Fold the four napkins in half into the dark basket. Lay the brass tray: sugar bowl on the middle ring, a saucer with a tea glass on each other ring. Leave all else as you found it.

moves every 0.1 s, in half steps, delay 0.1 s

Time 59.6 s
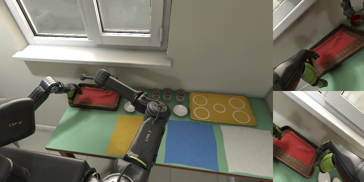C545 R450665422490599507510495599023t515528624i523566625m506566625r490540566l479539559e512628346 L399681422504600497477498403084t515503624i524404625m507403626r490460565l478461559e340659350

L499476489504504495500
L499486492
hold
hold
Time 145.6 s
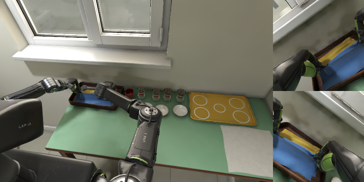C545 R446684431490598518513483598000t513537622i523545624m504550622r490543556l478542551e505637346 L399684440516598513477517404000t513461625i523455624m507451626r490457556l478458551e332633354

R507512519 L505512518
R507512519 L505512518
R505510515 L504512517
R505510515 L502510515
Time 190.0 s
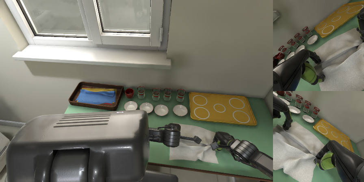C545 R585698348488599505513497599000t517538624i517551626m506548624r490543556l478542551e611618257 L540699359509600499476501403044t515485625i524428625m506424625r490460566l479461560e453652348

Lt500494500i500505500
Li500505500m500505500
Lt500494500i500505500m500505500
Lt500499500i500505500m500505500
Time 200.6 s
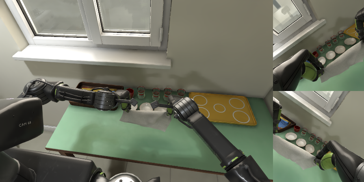C545 R528654370489599512513489599000t517538624i517551626m505547624r490543556l478542551e564615271 L481654378514599507477510403000t518469624i525455624m506456624r490457556l478458551e393616371

hold
hold
hold
hold
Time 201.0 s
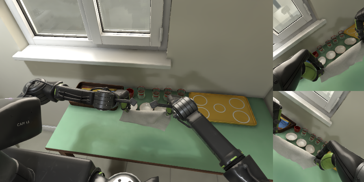C545 R528654370489599512513490599000t517538624i517551626m505547624r490543556l478542551e564615271 L481654378514599507477510403000t518469624i525455624m506456624r490457556l478458551e393616371

R489496501 L489498501
R480496504 L480498504
R472496507 L472498507
R465498509 L465496509
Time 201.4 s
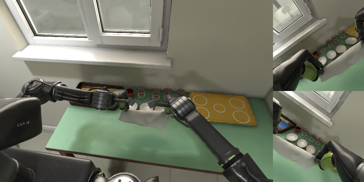C545 R526654370489599512513490599000t517538624i517551626m505547624r490543556l478542551e564616273 L478654379514599507477510403000t518469624i525455624m506456624r490457556l478458551e391616372

R457498513 L457496513
R450498515 L450498515
R440496517 L442498518
R435496520 L437498520e438498501
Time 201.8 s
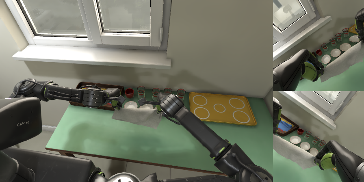C545 R516654374489599512513490599000t517538624i517551626m505547624r490543556l478542551e563618281 L469654383514599507477510403000t518469624i525455624m506456624r490457556l478458551e382617373

R431498521 L431498521e426496499
R428498525 L426498523e425498495
R424498526 L424498526e421504489
R422496528 L422494528e418502484
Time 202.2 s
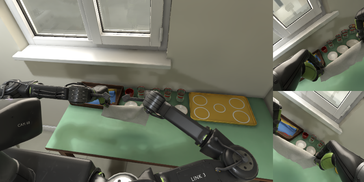C545 R501654379489599512513490599000t517538624i517551626m505547624r490543556l478542551e560622296 L454654388514599507477510403000t518469624i525455624m506456624r490457556l478458551e367617373

R418498529501500498500 L420498531e419498480
R418500529 L418502532
R420498531 L418498532
R420494534 L421494532
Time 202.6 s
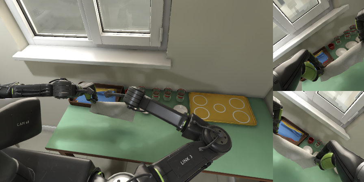C545 R484654386489599512513489599000t517538624i517551626m505547624r490543556l478542551e552625315 L436654395514599507477510403000t518469624i525455624m506456624r490457556l478458551e349617368

R420498534 L423498533
R424498532 L423498533
R427498532 L427498532e442496463
R431498530 L430498531e448490462
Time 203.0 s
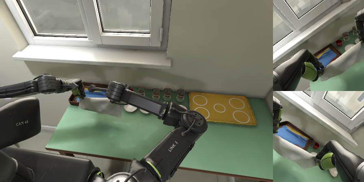C545 R467654394489599512513490599000t517538624i517551626m505547624r490543556l478542551e539625330 L419654403514599507477510403000t518469624i525455624m506456624r490457556l478458551e333618360

R435498528 L435498528
R441498528 L439498527
R448500523 L446500525
R453496520 L453496523
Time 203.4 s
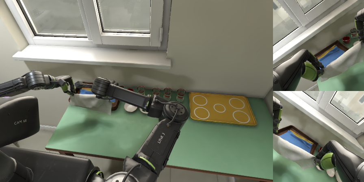C545 R453654401489599512513490599000t517538624i517551626m505547624r490543556l478542551e526625341 L405654410514599507477510403000t518469624i525455624m506456624r490457556l478458551e323617352

R460496518 L460496518
R468498515 L467498513
R476498509 L476498509
R485498505 L485496505
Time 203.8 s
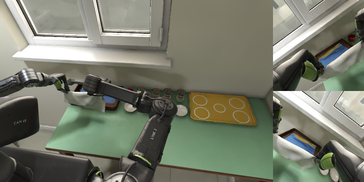C545 R444654405489599512513490599000t517538624i517551626m505547624r490543556l478542551e517624346 L397654414514599507477510403000t518469624i525455624m506456624r490457556l478458551e318617348

hold
R500498500 L500498500
hold
hold
hold
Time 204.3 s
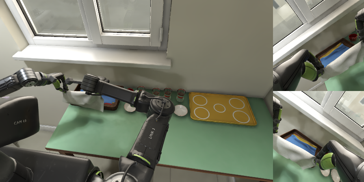C545 R443654406489599512513490599000t517538624i517551626m505547624r490543556l478542551e515624347 L395654415514599507477510403000t518469624i525455624m506456624r490457556l478458551e317617347

hold
R503498497 L504498495
R504498495
hold
L503496497
hold
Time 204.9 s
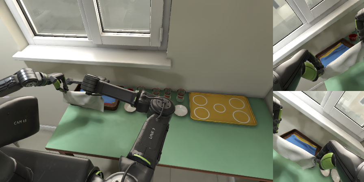C545 R443654406489599512513490599000t517538624i517551626m505547624r490543556l478542551e515624346 L396654414514599507477510403000t518469624i525455624m506456624r490457556l478458551e317617347

hold
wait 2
R503492505 L503492505
R505488512 L504488511
R505486515 L505486515
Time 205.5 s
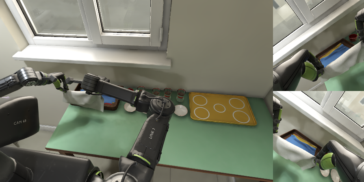C545 R443653407489599512513490599000t517538624i517551626m505547624r490543556l478542551e515624347 L396653415514599507477510403000t518469624i525455624m506456624r490457556l478458551e318617347

R504486517 L505486518
R506486521501500498500 L504488520
R507488522 L506490521
R507494525 L507494525
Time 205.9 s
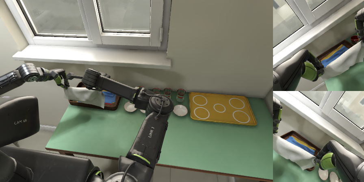C545 R444651411490599512513489599000t517538624i517551626m505547624r490543556l478542551e514622347 L396651420514599507477510403000t518469624i525455624m506456624r490457556l478458551e320616350

R507498528 L507496528
R506500529 L508498531
R506500529 L508500531
R507502525 L507502525
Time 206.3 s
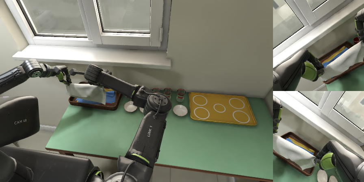C545 R445651418490599512513490599000t517538624i517551626m505547624r490543556l478542551e512621348 L398651427514599507477510403000t518469624i525455624m506456624r490457556l478458551e324616353

R507504517 L504506517e511498509
R503514508 L503516508503500500500
R503526503 L503524503
R503530503 L503530503
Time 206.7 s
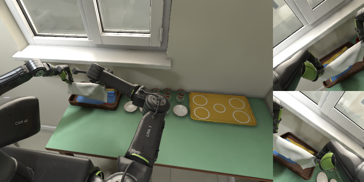C545 R446654422490599512513489599000t517538624i517551626m505547624r490543556l478542551e511622349 L399654431514599508477511403000t518469624i525455624m506456624r490457556l478458551e326617355

R503532505 L503532505500500500500
R505530510 L503528508
R505528510 L502526510
R503526505 L503524505
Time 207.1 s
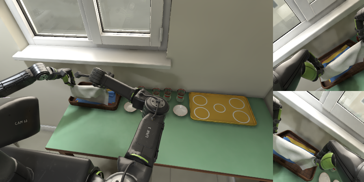C545 R447661424490599512513490599000t517538624i517551626m505547624r490543556l478542551e510625348 L399661433514599507477511403000t518469624i525455624m506456624r490457556l478458551e327620356

R502524501 L503524500
R501522496 L501524496
R499522492 L501522493
R499520489 L499520489
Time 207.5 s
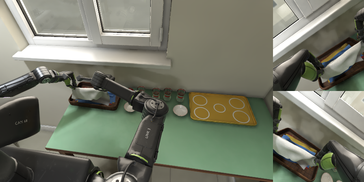C545 R447667424490599512513489599000t517538624i517551626m505547624r490543556l478542551e510628348 L399667433514599507477511403000t518469624i525455624m506456624r490457556l478458551e328622356

R501518487 L501518487
R500516484 L499516486
R500514484 L499514486
R501508490 L501506490
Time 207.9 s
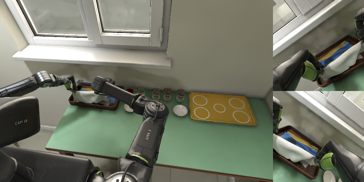C545 R446671422490599512513489599000t517538624i517551626m505547624r490543556l478542551e511630347 L399671431515599507477511403000t518469624i525455624m506456624r490457556l478458551e326624355

hold
hold
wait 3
R503500503 L502500504
R503502508503500500500 L503504508503500500500
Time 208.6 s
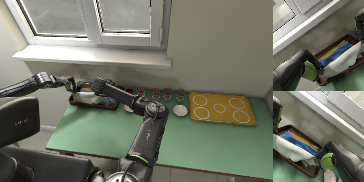C545 R446672421490599512513489599000t517538624i517551626m505547624r490543556l478542551e511631347 L399672430514599507477511403000t518469624i525455624m506456624r490457556l478458551e326625354

R504506511506500500500 L504506511504500498500
R504506514 L505506512504500498500
R505508515506500500500 L505508515506500500500e509498508
R505510515506500500500 L505508515506500500500e509500508
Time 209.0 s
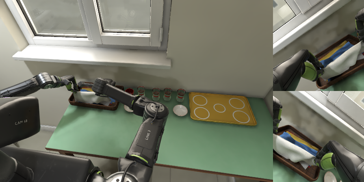C545 R447674424490598514513487598000t517538624i517551626m505547624r490543556l478542551e510632347 L399674433515598509477513404000t518469624i525455624m506456624r490457556l478458551e327626355

R504512514506500500500 L505508515506500500500
R504510517506500500500 L504510517506500500500
R504512517 L504512517
R505514515 L505514515
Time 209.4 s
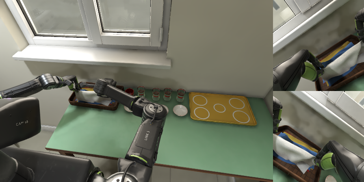C545 R447676429490598518513483598000t517538624i517551626m505547624r490543556l478542551e509633347 L400676437516598513477517404000t518469624i525455624m506456624r490457556l478458551e329627356

R505514515 L505514515
R505514515 L505514515
R505514515 L505514515
R505514515 L504514514
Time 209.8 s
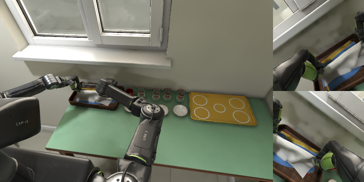C545 R448680433490598518513483598000t517538624i517551626m505547624r490543556l478542551e507635347 L401680441516598514477517404000t518469624i525455624m506456624r490457556l478458551e332629358

R505514515 L504514514
R504512514 L504514514
R504510511 L504512514
R504510511 L505510512
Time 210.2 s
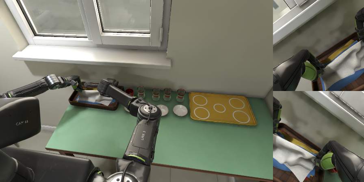C545 R449684437490598518513483598000t517538624i517551626m505547624r490543556l478542551e504636348 L401684445516598514477517404000t518469624i525455624m506456624r490457556l478458551e335630360

R505510510 L505508510
R503506508 L505506507
R503502503 L502502504
hold
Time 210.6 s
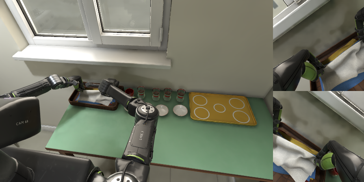C545 R449686439490598518513483598000t517538624i517551626m505547624r490543556l478542551e502636348 L402686448516598514477517404000t518469624i525455624m506456624r490457556l478458551e338632361

hold
hold
R501492493 L501492493
R499484489 L499488489
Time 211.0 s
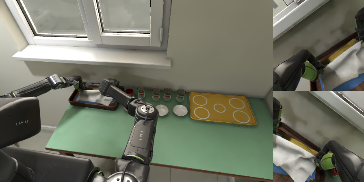C545 R450686439490598518513483598000t517538624i517551626m505547624r490543556l478542551e502636348 L402686448516598514477517404000t518469624i525455624m506456624r490457556l478458551e338632361

R499480486 L499484486
R499480483 L499484486
R497480482 L500484484
R497478482 L499484486
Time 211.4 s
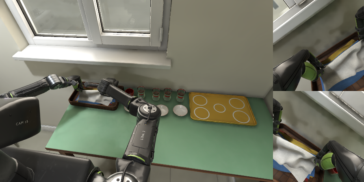C545 R449683436490598519513483598000t517538624i517551626m505547624r490543556l478542551e504635348 L401684446516598514477517404000t518469624i525455624m506456624r490457556l478458551e336631360

R497478482 L499484486
R497476482e507502495 L499484483
R497474479e508498497 L499484483
R497476479 L499484483
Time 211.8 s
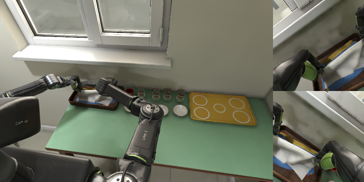C545 R448678433490598519513483598000t517538624i517551626m505547624r490543556l478542551e506634348 L401681443516598514477517404000t518469624i525455624m506456624r490457556l478458551e333629359

R497474479 L499484483
R496468478 L500482484
R496468478 L499484486
R496472478 L499486486
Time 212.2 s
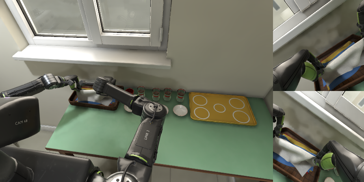C545 R447672428490598519513482598000t517538624i517551626m505547624r490543556l478542551e509632347 L400678440516598514477517404000t518469624i525455624m506456624r490457556l478458551e331628357

R496480475 L499488486
R494486473 L499490489
R495492469 L499490492
R493494465 L501492493
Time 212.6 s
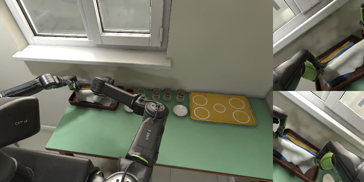C545 R445669423490598519513482598000t517538624i517551626m505547624r490543556l478542551e511631347 L400676437516598514477517404000t518469624i525455624m506456624r490457556l478458551e329627356

R493498462 L501494493
R493498465 L501494493
R497498476
R499500486
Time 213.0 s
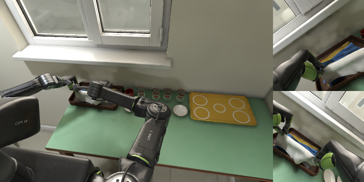C545 R444668416490598519513482598000t517538624i517551626m505547624r490543556l478542551e513631346 L400675436516598514477517404000t518469624i525455624m506456624r490457556l478458551e328627356

R500506494
R501514498
R502520501 L503500497
R503522503
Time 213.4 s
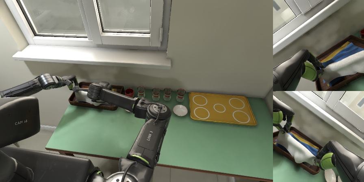C545 R444671416490598519513483598000t517538624i517551626m505547624r490543556l478542551e513632346 L400675436516598514477517404000t518469624i525455624m506456624r490457556l478458551e328627356

R502512501
hold
hold
hold
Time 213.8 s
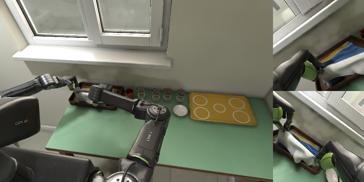C545 R444673416490598519513483598000t517538624i517551626m505547624r490543556l478542551e513633346 L400675436516598514477517404000t518469624i525455624m506456624r490457556l478458551e328627356

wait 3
R501498498 L501498498
R503502503 L502500501
R505506507 L503504505
R506508511 L503506508
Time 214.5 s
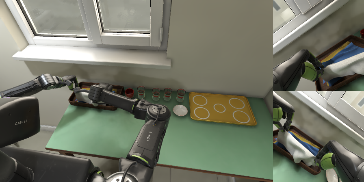C545 R444674417490598519513483598000t517538624i517551626m505547624r490543556l478542551e513633346 L400676437516598514477517404000t518469624i525455624m506456624r490457556l478458551e329627356

R505510512 L503508508
R505510512 L503508508
R505510512 L502510510
R505512515 L504510511
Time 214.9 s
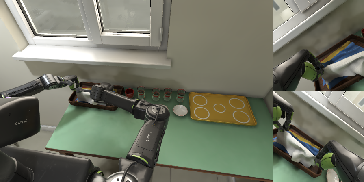C545 R445676420490598519513483598000t517538624i517551626m505547624r490543556l478542551e512634346 L400678439516598514477517404000t518469624i525455624m506456624r490457556l478458551e330628357

R505514515 L504510511
R507514517 L504508511
R507514517 L504510511
R507512514 L506510511
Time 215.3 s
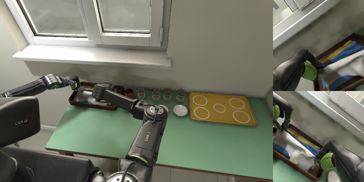C545 R446679424490598519513483598000t517538624i517551626m505547624r490543556l478542551e510635346 L401680442516598514477517404000t518469624i525455624m506456624r490457556l478458551e333630358

R507512514 L504510511
R505512515 L504510511e515498510
R505512515 L504510511
R505510512 L504506511
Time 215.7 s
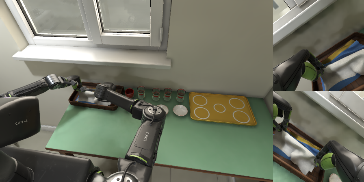C545 R447683428490598518513483598000t517538624i517551626m505547624r490543556l478542551e508636346 L401684445516598513477517404000t518469624i525455624m506456624r490457556l478458551e335630360

R506510511 L503508508
R505508510 L503508505
R503506508 L503506505
R503504503
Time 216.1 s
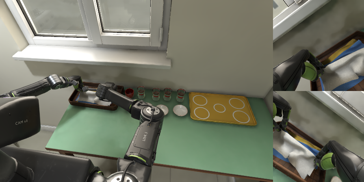C545 R447686431490598519513483598000t517538624i517551626m505547624r490543556l478542551e507637347 L402686448516598514477517404000t518469624i525455624m506456624r490457556l478458551e338631361

hold
hold
R501496498
hold
R502500501 L501500498
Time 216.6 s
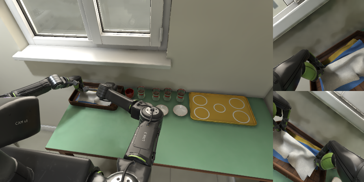C545 R448686431490598519513483598000t517538624i517551626m505547624r490543556l478542551e506637347 L402686448516598514477517404000t518469624i525455624m506456624r490457556l478458551e338631361

R502504504 L502502501
R503508505 L503502503
R505508507 L503502503
R503506505 L504504501
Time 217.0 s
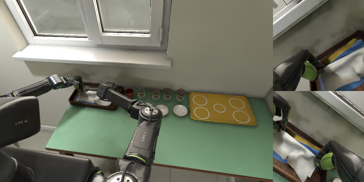C545 R448688433490598519513483598000t517538624i517551626m505547624r490543556l478542551e505638347 L402687449516598514477517404000t518469624i525455624m506456624r490457556l478458551e339632361

R502504504 L503502500
hold
L501498498
L501498498
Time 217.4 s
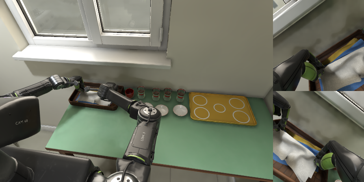C545 R448689434490598519513483598000t517538624i517551626m505547624r490543556l478542551e504638347 L402688450516598514477517404000t518469624i525455624m506456624r490457556l478458551e340632362

hold
R503498500 Li495509496
Rt500516493i504490496m500498498r500499502l500499501 Lt499482494i497502499m500501497r500501502l500501501
Rt499500498i505501499m501511501r500499503l501497503 L501496498t498495499i500489502m501486501r500501504l501501503
R501496498t498488500i505517501m501521503r500498508l501498507 Lt497505500i500476503m500478501r500503507l501502507
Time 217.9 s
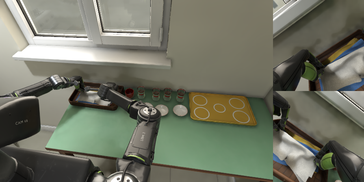C545 R448689434490598519513483598000t518538624i520552626m506547623r490543557l478541552e504638347 L402688450516598514477517404000t518468624i524454624m506454624r490458557l478459551e340632362

Rt497485501i502516500m501518501r500498507 Lt498509501i500477501m499482501r500502508l500501505
Ri502515500m500512501l500500504 Li499484499m499486500r500501505
Rt499495501i501506499r500499503l500500502 Lm500494500r500500502l500500502
Ri500502499 Lt500501500i500499499r500500501l501501502
